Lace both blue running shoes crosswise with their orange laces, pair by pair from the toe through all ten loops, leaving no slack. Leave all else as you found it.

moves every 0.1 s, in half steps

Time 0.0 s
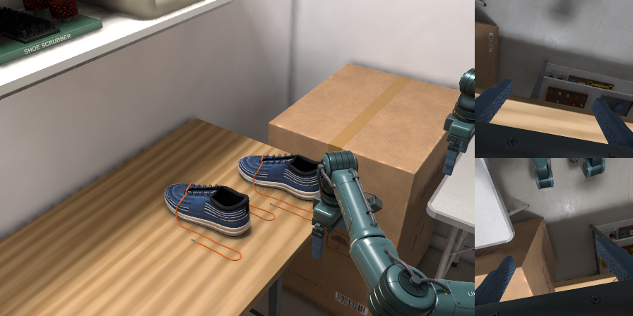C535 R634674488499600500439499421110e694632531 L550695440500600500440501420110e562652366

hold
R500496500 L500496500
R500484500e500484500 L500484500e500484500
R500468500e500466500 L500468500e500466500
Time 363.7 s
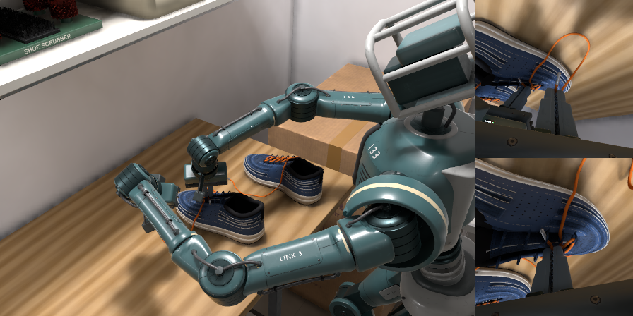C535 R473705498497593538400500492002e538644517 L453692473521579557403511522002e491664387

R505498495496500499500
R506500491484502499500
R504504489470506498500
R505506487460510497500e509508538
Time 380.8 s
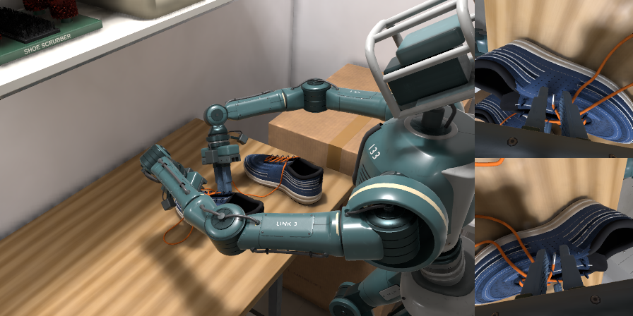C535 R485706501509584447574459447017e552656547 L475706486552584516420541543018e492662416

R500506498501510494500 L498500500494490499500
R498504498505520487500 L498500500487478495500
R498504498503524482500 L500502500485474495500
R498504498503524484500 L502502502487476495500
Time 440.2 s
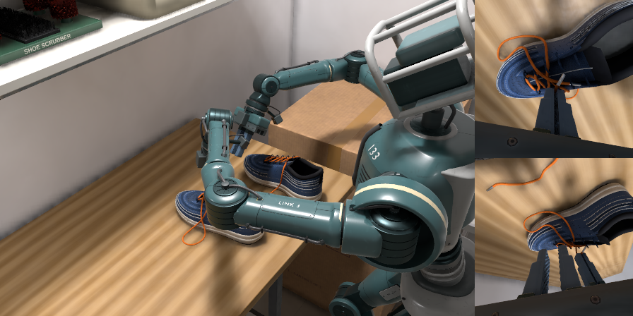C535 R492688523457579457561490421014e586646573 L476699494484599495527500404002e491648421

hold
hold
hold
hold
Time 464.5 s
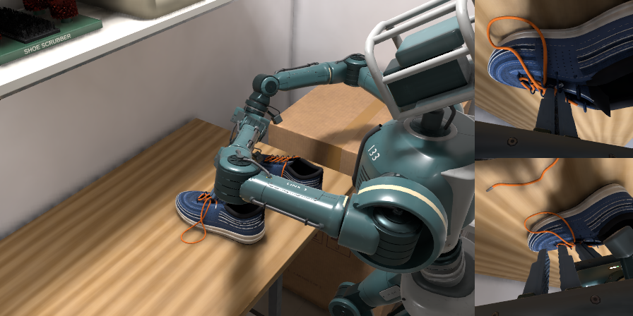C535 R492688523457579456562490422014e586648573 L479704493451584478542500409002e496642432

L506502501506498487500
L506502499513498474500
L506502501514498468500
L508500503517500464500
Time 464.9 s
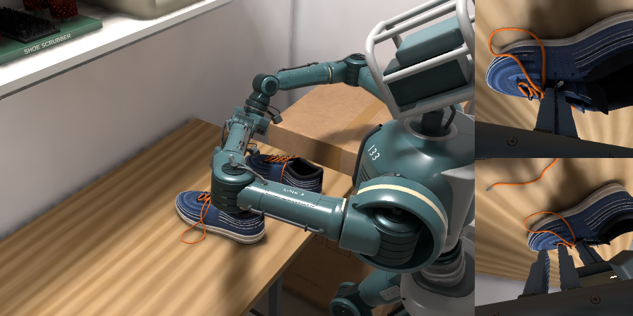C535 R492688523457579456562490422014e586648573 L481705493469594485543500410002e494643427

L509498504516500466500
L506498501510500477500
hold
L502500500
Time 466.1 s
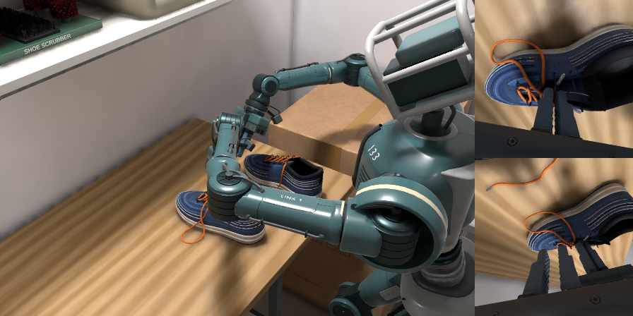C535 R492688523457579456562490422014e586648573 L482704494482598491543500410008e492645423

hold
hold
L500498500
L498490500500502502500
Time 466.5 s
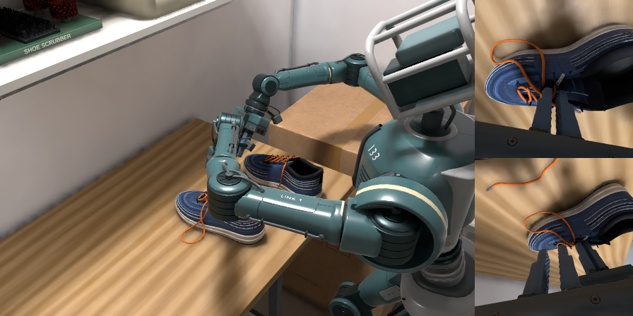C535 R492688523457579456562490422014e586648573 L482703494481598491543500410007e492645423

L498480500499506504500
L494480501496514511500
L490486500493522517503e503476507
L492494501495516513500
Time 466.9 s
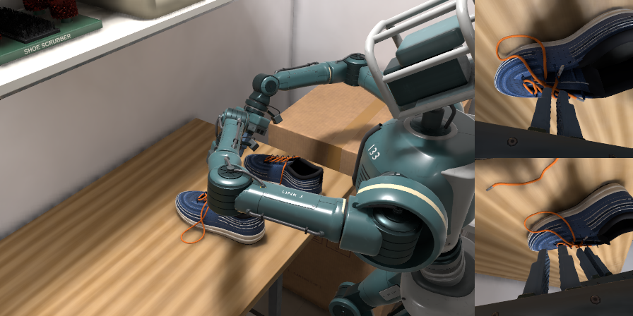C535 R492688523457579456562490422014e586648573 L480700494472595491532500405010e492642424

L496496501499506506500
L500500500
hold
hold
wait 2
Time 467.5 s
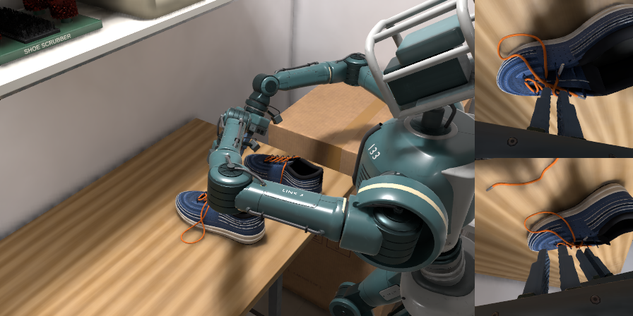C535 R492688523457579456562490422014e586648573 L480699494470595491531501405010e492641424

L494510499497508508503
L491518496495516513500
L494520499496512509496
L498516500
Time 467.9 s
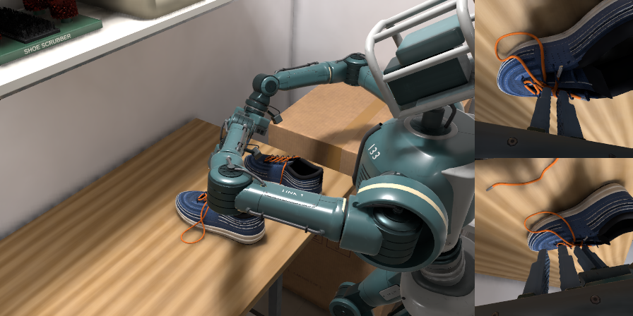C535 R492688523457579456562490422014e586648573 L479703494464593491524500403009e492641424

hold
hold
L500500500500500500491
hold
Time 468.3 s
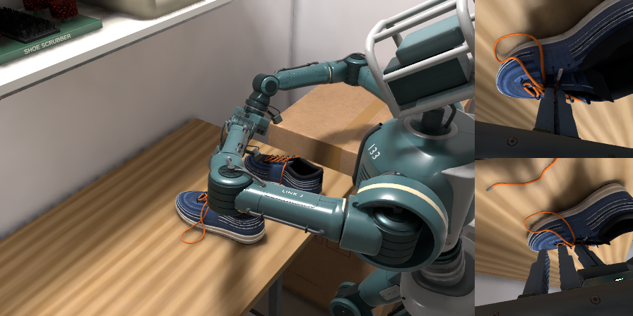C535 R492688523457579456562490422014e586648573 L479703494464593491524500403002e492642424

L500500500500498500500
L502496498500486500500
L505494497500474498500
L512496500503478494500
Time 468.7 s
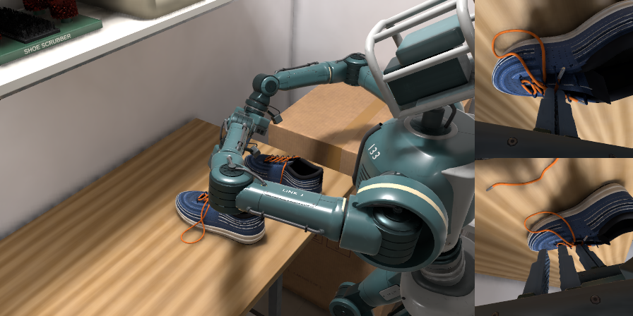C535 R492688523457579456562490422014e586648573 L479703493466593487536500407002e493642425

L517500505504486491500
L513500505
L506500501500498498510
L502500500500500500507
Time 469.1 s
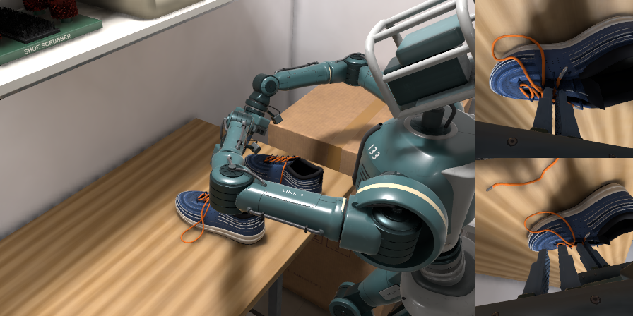C535 R492688523457579456562490422014e586648573 L482703494470595487539500408010e493643426

hold
hold
hold
L498492500
L498484500500502498500
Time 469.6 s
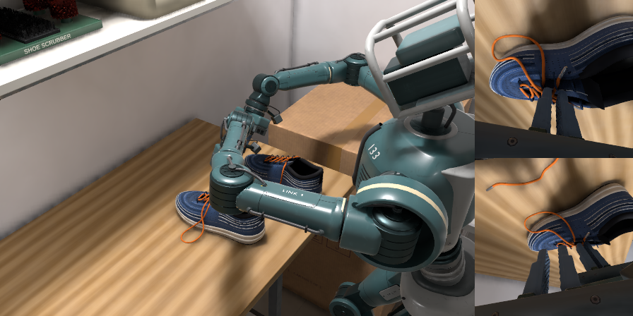C535 R492688523457579456562490422014e586648573 L482702494470595487539500408008e493643426

L492484499500510498500
L486492497501516496503
L488496498500512498500
L496500499
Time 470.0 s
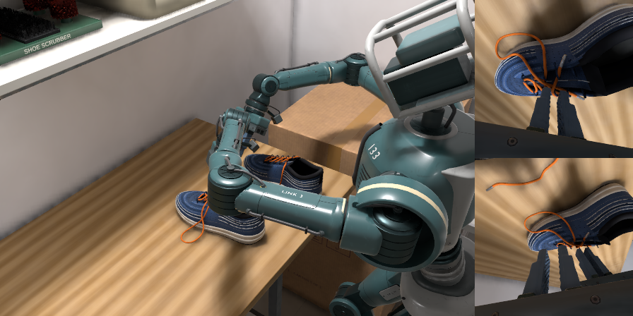C535 R492688523457579456562490422014e586648573 L480700494471595490532499405011e492642424

hold
hold
L500500500
hold
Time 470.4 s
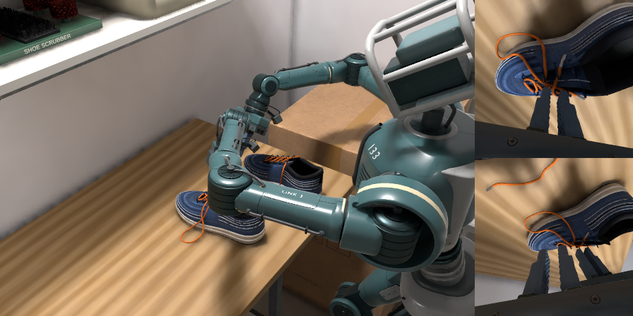C535 R492688523457579456562490422014e586648573 L480700494471595490531500405011e492642424

L500498500502504500540
L498490500504518499540
L494484497507536497540
L491488494511554498540e484492442
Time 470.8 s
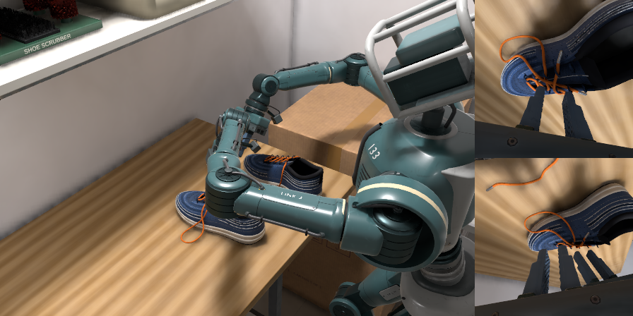C535 R492688523457579456562490422014e586648573 L479698493471596497518502402030e491641420

L491496494514566499532e484496434
L493500493514572499500
L495502493514572499500
L495502493514572499500
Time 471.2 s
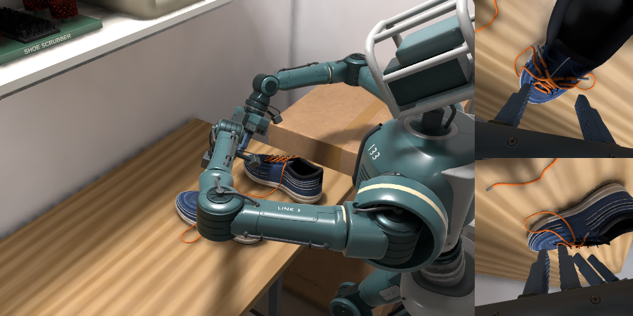C535 R492688523457579456562490422014e586648573 L478698492476595521468513406062e488642405

R500500498500500500540 L498502491513572496500
R499504492501498496540 L500502490511572496500
R497508483500492490540 L500502490511574494500
R494512468497484481537 L500502488510574490500
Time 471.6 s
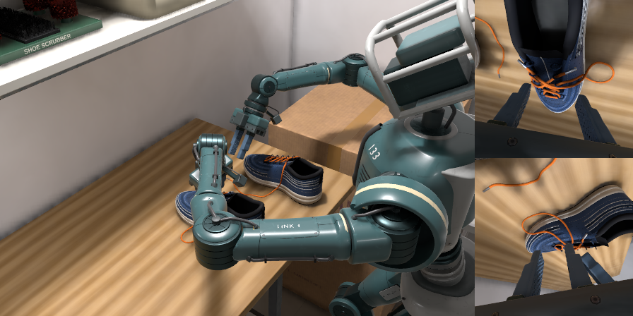C535 R492689521461580455563488424034e583648572 L478698490496592538425522438062e488648394

R492516456497480473500 L501502486506574487500e501520496
R491518448498476469500 L501502484505574487500e500512512
R491518448498476469500 L503500482505574487500
R491518450497476471500 L504500480505574487500
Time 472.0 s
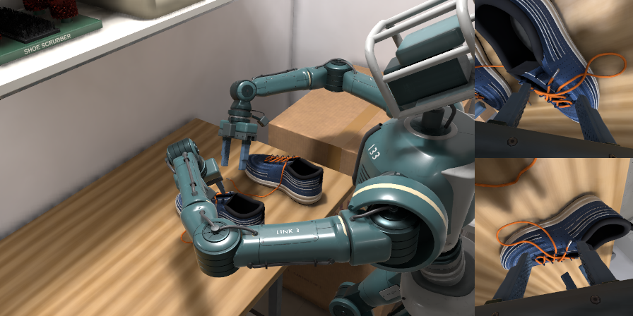C535 R490693511487585448571472435062e568649564 L477698487526589537407533485062e488652395

R490518453497478473500 L504500480505574487500
R492516464498484479500 L502500480505570487500
R495516475499490486500 L501504482504564489500
R497514485501494492500 L504510491503544492500
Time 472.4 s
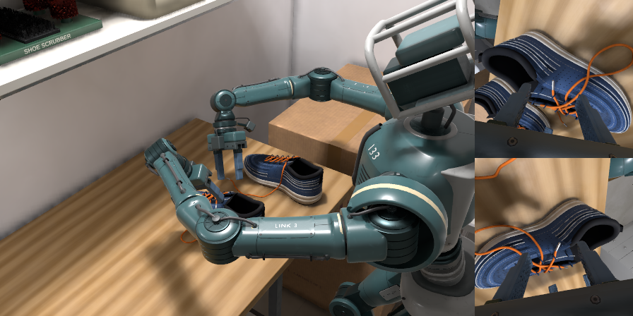C535 R488696503507584447573459445062e556650553 L478698482549585521415541533062e489654406

R498514491500498498500 L504516501503522496500
hold
L500504500500502502500
hold
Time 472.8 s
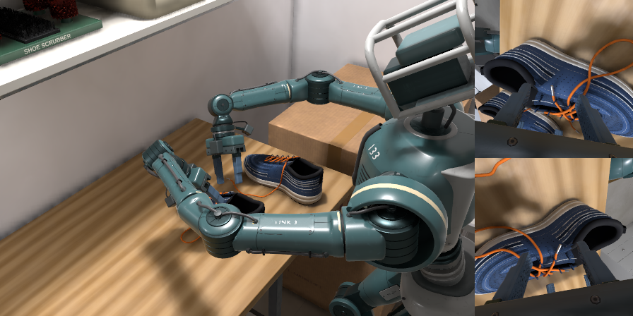C535 R488698502509584447573458446062e555651552 L478700482552584516420542542062e489656409

hold
R501502496500500500460 L500502500500500500460
R503504494500498500460 L502504500500500500460
R505506493500498500462 L504504499500500500463
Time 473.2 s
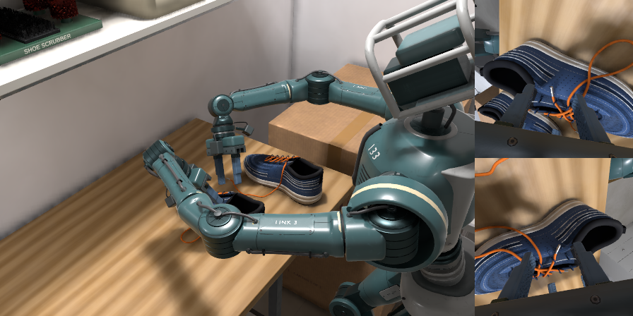C535 R488699501509584447573458446049e555652552 L478701482552584516420542543048e489656409

R505506495 L502504498
R503508494500500502500 L502504498
R503508494 L504504499
R503506492 L504504499
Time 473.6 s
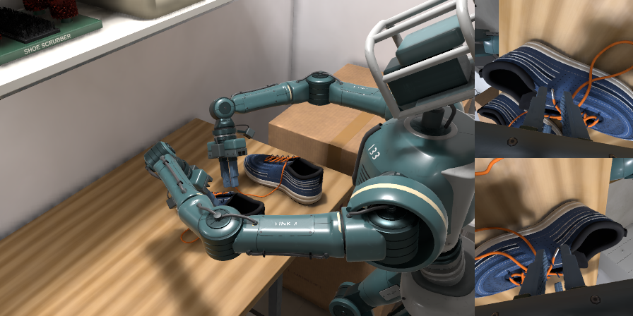C535 R489700500508584447574459447020e556653552 L479701482552584516420542543020e489656408

R503504492e498496500 L502504498
R503506494500498500500e500494500 L502506498
R503508494 L504508499500502502500
R501510492 L506510501
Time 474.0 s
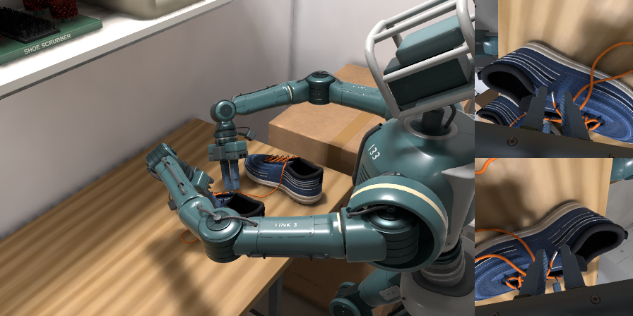C535 R490702498509584447574459447020e556652552 L480703482552584516420541543020e489657407

R501510492 L508510501500500500500
R501508496
L500502500
hold
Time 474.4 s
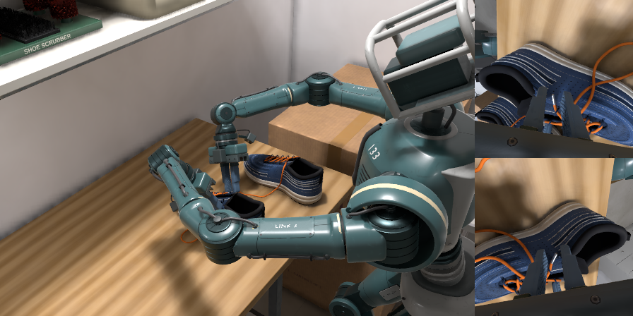C535 R490703497509584447574459447020e556653552 L481704482552584516420541543020e489658407

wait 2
R500502500500502498490 L500502500500498500490
R500502500501512494500 L500502502494490499500
R496504501504522489500 L498504502488480498500
R493506503505526485500 L497504504485476495500
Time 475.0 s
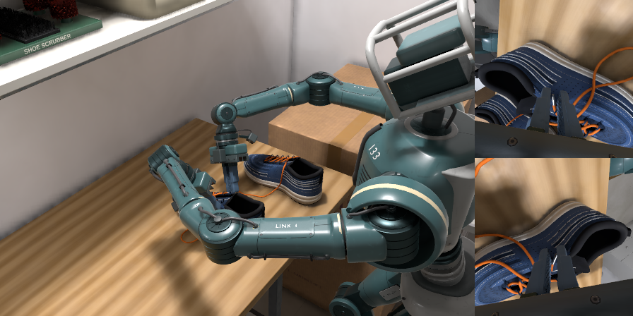C535 R490703498508584447568456441010e556653552 L481704482552584516417544535011e489658407

R493506503503524484500 L497504504485476495500
R496506499502516490500 L499502504490484498500
R496504499501506496490 L499502504498494500489
hold
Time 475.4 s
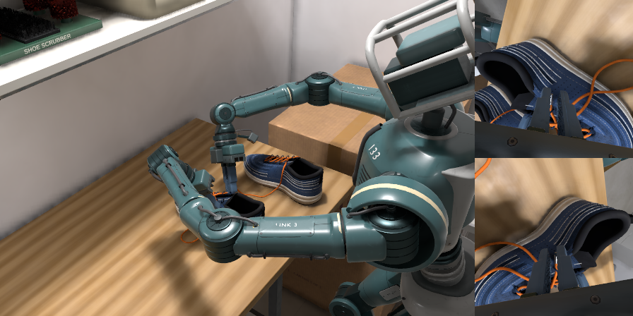C535 R489703498509584447557452433007e555653552 L480704482552584516415548523009e489657408

hold
hold
R501502496
hold
L502502500
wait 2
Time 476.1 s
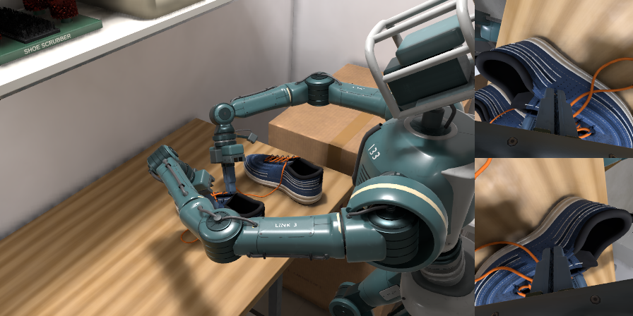C535 R489703498509584447557452433003e555653551 L480704482552584516415548523002e489658408

R511500504504502501500 L500500488497498504500
R524496511512504502500 L501496474494496509500
R534488512530512502500 L504488466487488528500
R539480509551520501500 L509482463479480547500
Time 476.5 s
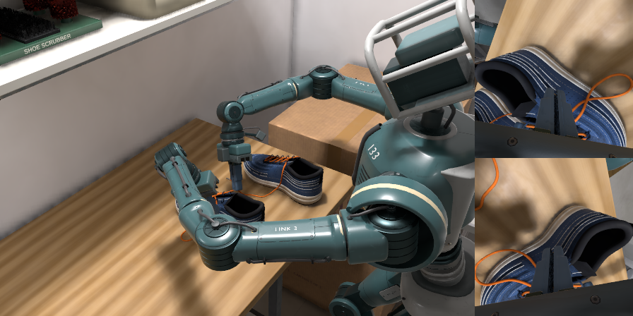C535 R495702500505592461552464423003e558649555 L481703477538592513408536514002e488655401

R541476508560524503500 L513478462476474554500
R548476507560526503500e496420487 L514476456476472553500
R565482510545530500500e509434498 L521480441480472541500
R585488514529532499500e527456517 L529486422485470526500
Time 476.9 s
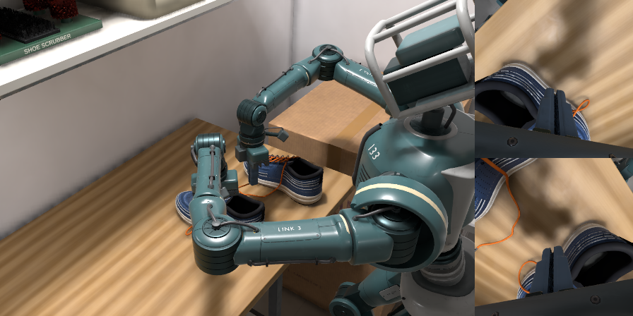C535 R507698502499600497535497406003e559633555 L485699465503600502400503491002e488646391

R601492515513534498500e548472537 L534494407492466511500
R611496515502536498500e561482546 L535498397497464504500
R613500515500538498500e567488547 L539500391500464500500
R605506513498538498500 L537504399500464498500
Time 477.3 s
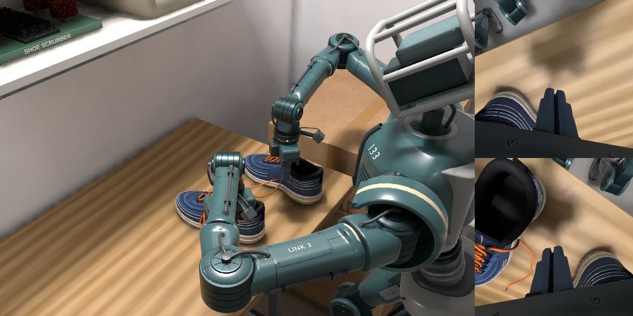C535 R530697505499600501509501400003e571628563 L492698443499600500406499465002e492645370

R568528507498540498500 L527526434498458498500
R525554498500544500500 L513552476498454498500
R487578494500550498500 L498576512498450498500e493524515
R463588489500552500500 L492588533500448500500e484532540
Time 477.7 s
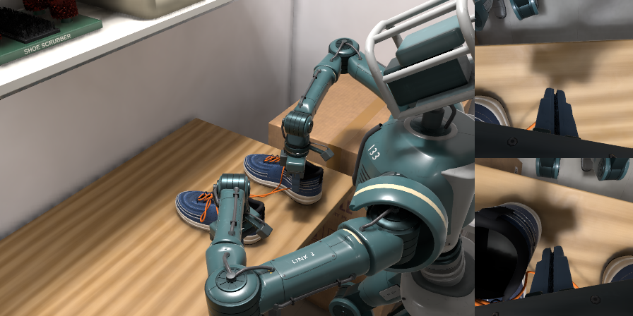C535 R534710504500600501475501403003e573633566 L494710440500600499424500435002e495649364

R458586486500550502500 L492586543502450500500e483538546
R461580483500546502500 L496580542502454500500e486536544
R468562478500540502500 L503562537502460500500
R476542477500534502511 L511542530502466502511
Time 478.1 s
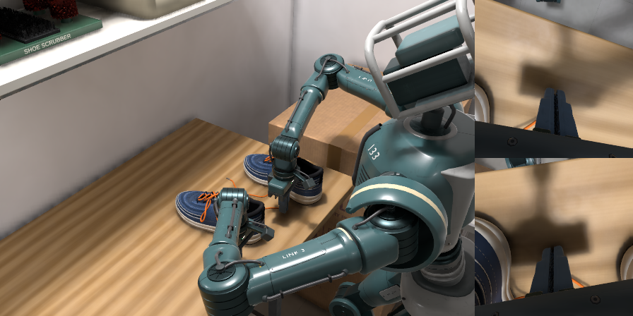C535 R526725500500600500446500416003e564643560 L494726448500600500449500414003e492656373

R489522484500520502500 L509522518500480502500
L503506507500494500500
L500500500
R498498502500498500522 L498498500500502500522
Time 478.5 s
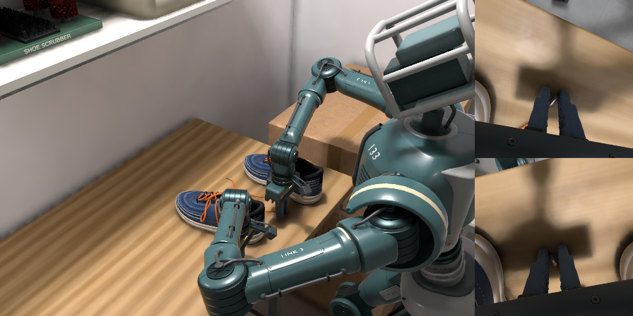C535 R525727499499600500441500419018e562645558 L495727450500600500454500411018e492658376

R484492507500492500500 L488492510500508500500
R471484513500484500500 L478482520500516500500
R465478514500482500500 L473478525500518500500
R467480512500482500500e493484493 L475480524500518500500
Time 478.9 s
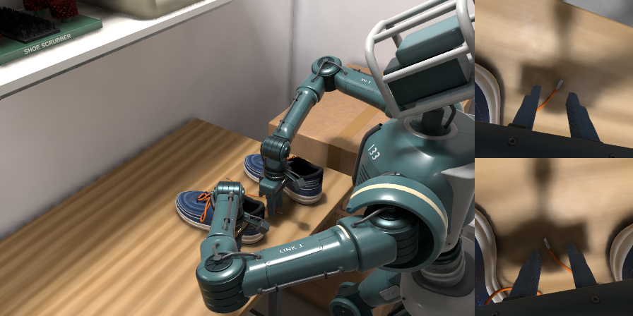C535 R519724501499600500450500414036e561644558 L491724454500600500445500417035e491657379

R478488508 L483488513
R493496503500496500500 L495496505500504500500
hold
R500500500
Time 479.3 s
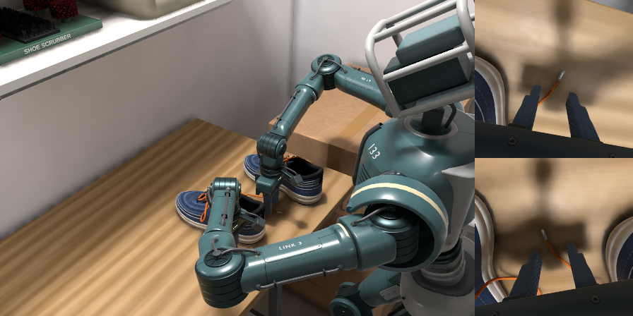C535 R518723502500600500453500412036e561642558 L489723455500600500442500419035e490656381

hold
hold
hold
hold
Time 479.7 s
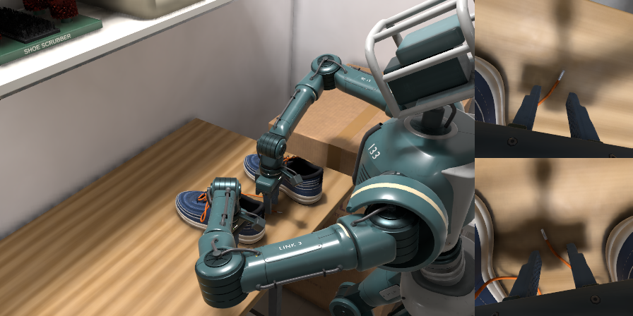C535 R517723502499600500453500412036e561642558 L489723455500600500442500419035e490656381

hold
hold
hold
hold
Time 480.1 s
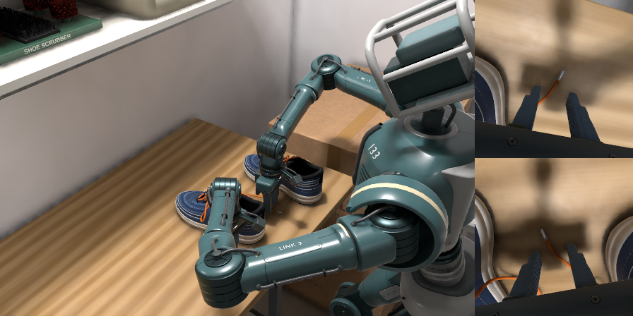C535 R517723502499600500453500412036e561642558 L489723455500600500442500419035e490656381

hold
hold
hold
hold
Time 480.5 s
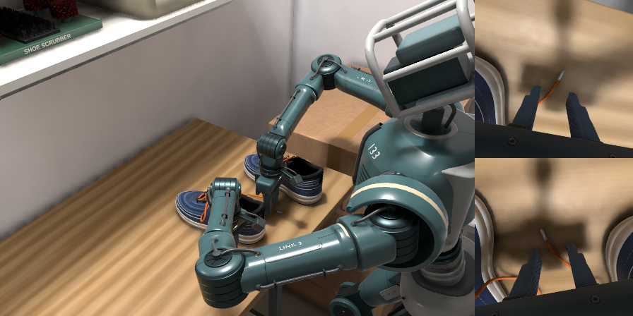C535 R517723502499600500453500412036e561642558 L489723455500600500442500419035e490656381

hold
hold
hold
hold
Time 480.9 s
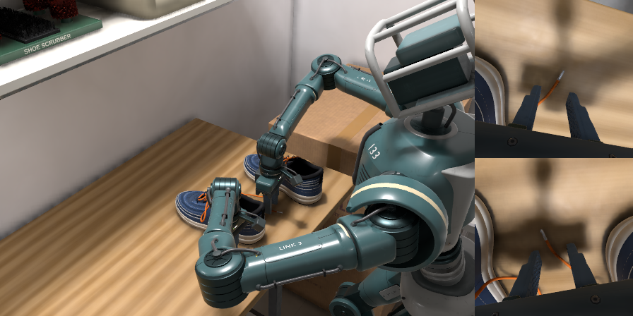C535 R517723502499600500453500412036e561642558 L489723455500600500442500419035e490656381

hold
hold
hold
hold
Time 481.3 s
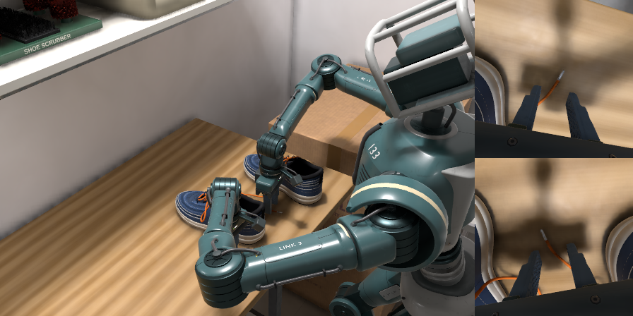C535 R517723502499600500453500412036e561642558 L489723455500600500442500419035e490656381

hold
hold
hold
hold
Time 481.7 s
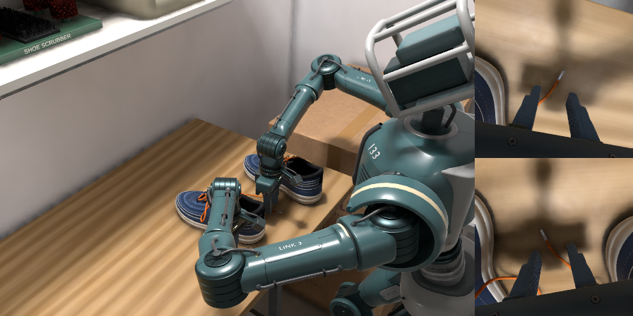C535 R517723502499600500453500412036e561642558 L489723455500600500442500419035e490656381

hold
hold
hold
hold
